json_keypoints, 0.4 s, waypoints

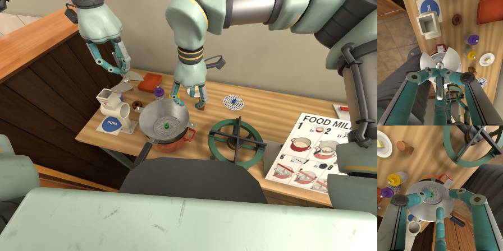R 415 21 262, 2 -1 -100, -99 12 -2, 43, tips 0 -30 147, 25 14 147, -25 15 147. L 448 236 350, 0 0 -100, 99 13 0, 3, tips 0 9 146, 8 -5 146, -8 -5 146. Base. Head 4 57. Camera 97 7 595, 54 4 -84, 7 -100 0
{"right": {"points": [413.1, 22.5, 381.6, 446.2, 17.5, 262.1, 383.8, 25.0, 261.0], "thumb": [0.0, -29.7, 147.0], "index": [25.4, 14.3, 147.0], "middle": [-25.5, 14.7, 146.6]}, "left": {"points": [447.5, 235.9, 470.1, 458.9, 237.8, 350.1, 436.4, 234.9, 350.1], "thumb": [0.0, 8.9, 146.0], "index": [8.3, -4.6, 146.0], "middle": [-8.3, -4.9, 146.3]}, "base": [0.0, 0.0, 0.000], "head": [0.067, 0.991]}

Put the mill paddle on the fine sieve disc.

{"right": {"points": [405.4, -96.0, 410.7, 436.3, -106.3, 291.0, 376.0, -88.3, 290.4], "thumb": [0.0, -29.0, 146.9], "index": [24.9, 14.2, 147.0], "middle": [-25.7, 14.6, 146.6]}, "left": {"points": [432.7, 180.3, 435.4, 442.4, 177.0, 315.4, 423.2, 182.6, 315.4], "thumb": [0.0, -1.4, 140.3], "index": [-4.2, 2.0, 138.5], "middle": [5.7, 2.9, 137.5]}}
